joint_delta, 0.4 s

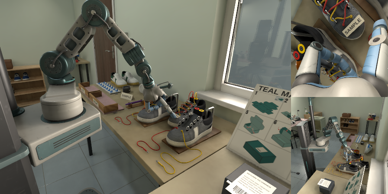R joints -59 110 35 112 -13 12 154, 488 -171 75, 39 -14 -91, -85 32 -41, 0, tips 0 -7 128, 118 0 143, 0 8 128, -118 0 143. Torso joints 586. Base. Camera -229 -583 456, 77 54 -35, 58 -82 0

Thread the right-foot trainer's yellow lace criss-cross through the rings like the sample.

R523521463482481569480501t500504497i490500507m500494495r511500508 B500500500
